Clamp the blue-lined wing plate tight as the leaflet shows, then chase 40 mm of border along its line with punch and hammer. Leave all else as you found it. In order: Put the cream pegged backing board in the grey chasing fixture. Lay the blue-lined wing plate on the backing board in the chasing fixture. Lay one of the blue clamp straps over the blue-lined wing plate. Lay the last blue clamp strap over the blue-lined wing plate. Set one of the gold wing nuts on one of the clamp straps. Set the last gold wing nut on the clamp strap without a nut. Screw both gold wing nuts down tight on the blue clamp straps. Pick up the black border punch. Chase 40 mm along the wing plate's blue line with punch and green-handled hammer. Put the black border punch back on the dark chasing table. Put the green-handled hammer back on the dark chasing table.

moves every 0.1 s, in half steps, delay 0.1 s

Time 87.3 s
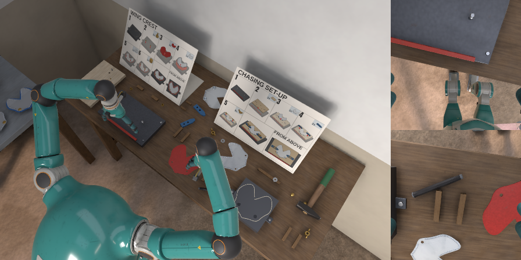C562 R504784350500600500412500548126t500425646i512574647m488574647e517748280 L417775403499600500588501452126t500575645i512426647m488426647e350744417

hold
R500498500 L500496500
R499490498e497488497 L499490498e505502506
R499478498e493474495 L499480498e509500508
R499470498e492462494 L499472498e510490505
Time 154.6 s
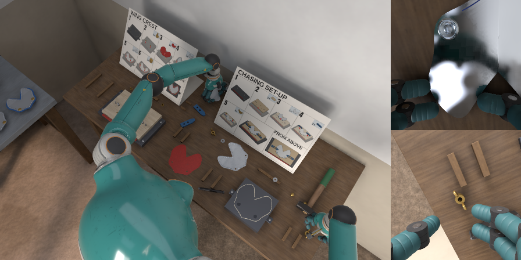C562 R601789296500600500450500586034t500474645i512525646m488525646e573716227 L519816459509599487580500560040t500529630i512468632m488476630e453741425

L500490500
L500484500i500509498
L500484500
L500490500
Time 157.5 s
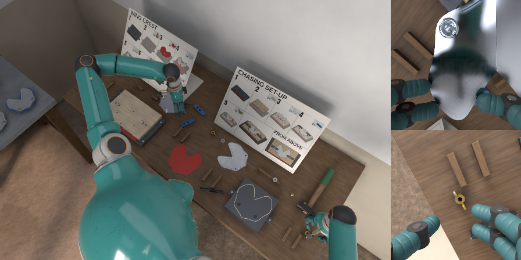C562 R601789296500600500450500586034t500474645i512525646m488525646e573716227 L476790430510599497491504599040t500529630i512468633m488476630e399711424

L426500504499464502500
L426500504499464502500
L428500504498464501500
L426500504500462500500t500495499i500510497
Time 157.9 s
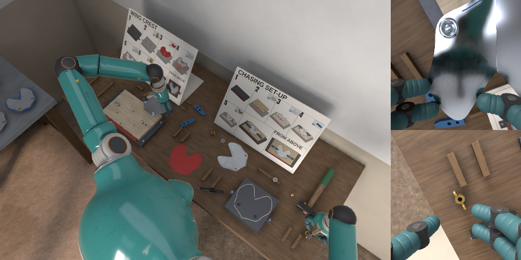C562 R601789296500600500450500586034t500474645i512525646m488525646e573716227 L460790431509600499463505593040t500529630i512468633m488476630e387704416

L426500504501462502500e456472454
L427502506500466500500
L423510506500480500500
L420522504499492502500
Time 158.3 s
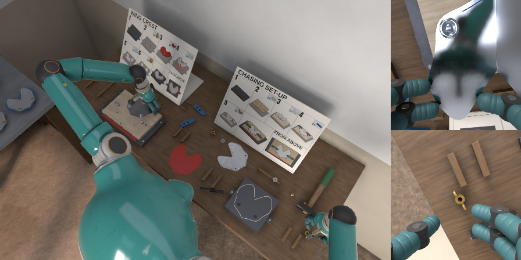C562 R601789296500600500450500586034t500474645i512525646m488525646e573716227 L444790432510600501438505579040t500529630i512468633m488476630e377697405

L445536503
L474546503500500500500
L492534502
hold
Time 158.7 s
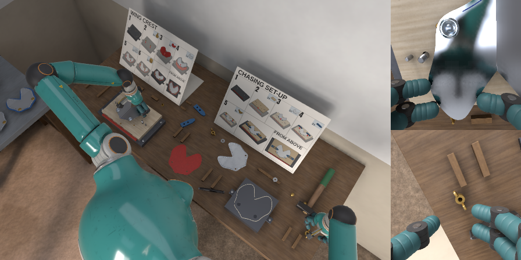C562 R601789296500600500450500586034t500474645i512525646m488525646e573716227 L431798432509600501435505576040t500529630i512468633m488476630e375694401

hold
hold
L499502498
L501508498501500502500
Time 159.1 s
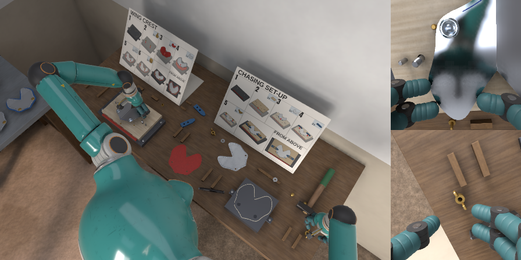C562 R601789296500600500450500586034t500474645i512525646m488525646e573716227 L431799433509600501435505576040t500529630i512468633m488476630e375695402

L503510497499498504500
L504510499
L502510499499500502500
L501510498499500504500
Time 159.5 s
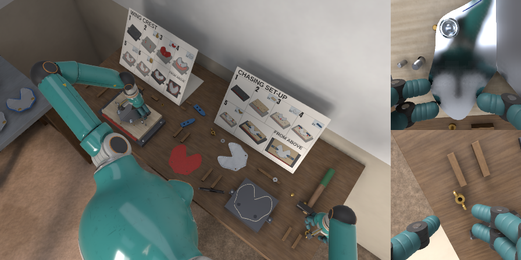C562 R601789296500600500450500586034t500474645i512525646m488525646e573716227 L432801432508600501435504576040t500529630i512468633m488476630e376696404

L501510498
L503510497499500502500
L501510498499500504500
L501510498
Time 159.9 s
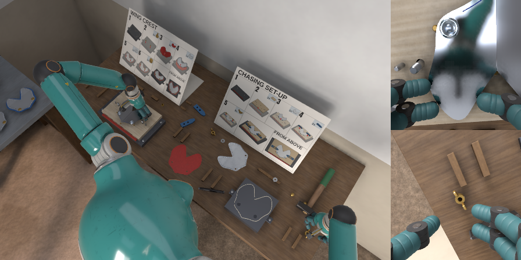C562 R601789296500600500450500586034t500474645i512525646m488525646e573716227 L432803432505600500435503576040t500529630i512468633m488476630e378697406

L501510498
L500508500
L500508500
L500508500
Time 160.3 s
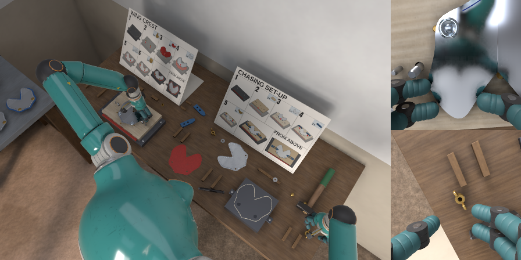C562 R601789296500600500450500586034t500474645i512525646m488525646e573716227 L432805431504600500435502576039t500529630i512468633m488476630e379698407

L500508500t500497499i500504498
L500510500m500501500
L500498500
hold
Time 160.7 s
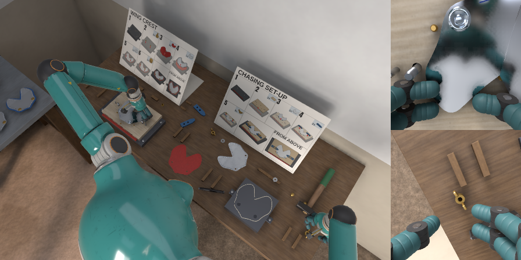C562 R601789296500600500450500586034t500474645i512525646m488525646e573716227 L432807432504600500435502576030t500524629i512477629m488477630e379699408

Lt500498500i500501501m500501500
Lt500497499i500502500m500502499
Lm500502500
hold
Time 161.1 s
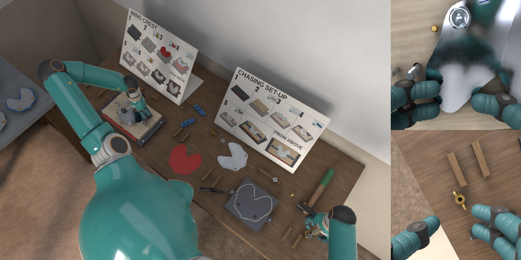C562 R601789296500600500450500586034t500474645i512525646m488525646e573716227 L432806431504600500435502576028t500523629i512478630m488478630e379698408

L500500500500498500500i500501500
L499500502500492500500t500498499i500501500m500501500
L497500505500486500500
L497500505500484500500t500498500i500502500m500502500
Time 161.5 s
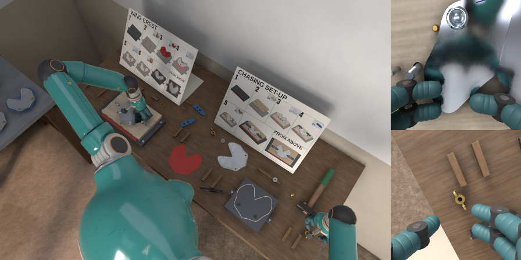C562 R601789296500600500450500586034t500474645i512525646m488525646e573716227 L432806432504600500433502574025t500521628i512479629m488479629e379698408

L497500505500484500500
L498500507500486500500t500498500
L498500507500486500500i500501500m500501500
L500500506498484501500t500498499i500502500m500502500
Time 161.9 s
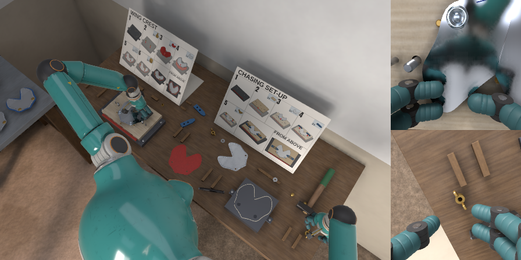C562 R601789296500600500450500586034t500474645i512525646m488525646e573716227 L431806433504600501424503566022t500520629i512481629m488481629e379698408

L499500504498486501500t500497499
Li500503500m500503500
L501500502t500496499m500503500
Lt500496498i500503499m500503499
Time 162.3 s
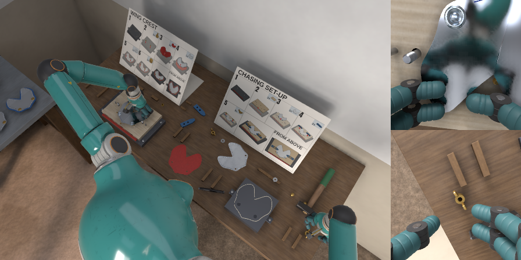C562 R601789296500600500450500586034t500474645i512525646m488525646e573716227 L431806434504600500419503558018t500518628i512483629m488482629e379698408

Lt500495498i500503499m500503499
L500500500m500503500
Lt500496498i500503499
Li500502500
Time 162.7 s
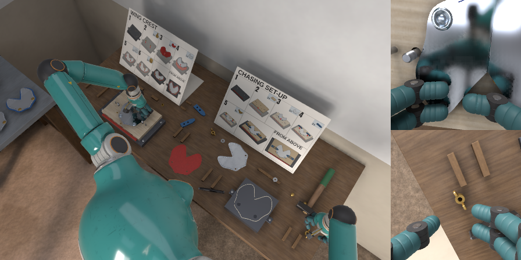C562 R601789296500600500450500586034t500474645i512525646m488525646e573716227 L431806434504600500419503559012t500515628i512486628m488486628e379699408

Lt500501500i500498501m500497501
Lt500508501i500491502m500491502
Lt500512502i500488502m500488502
Lt500511502i500489502m500489502
